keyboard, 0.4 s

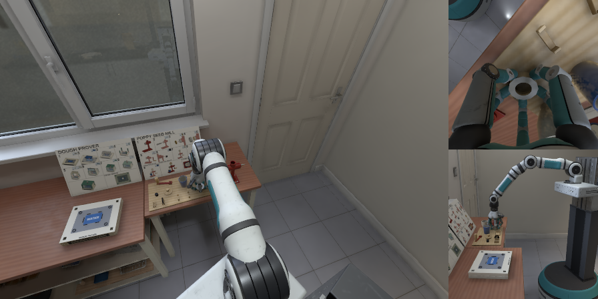R -150 967 727, 0 100 0, -18 0 98, 45, tips 0 -30 146, 29 -8 146, 18 25 146, -19 25 146, -28 -10 145. Base. Camera 1731, 0 67 74, 100 0 0

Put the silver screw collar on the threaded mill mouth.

> a1 r28 x15
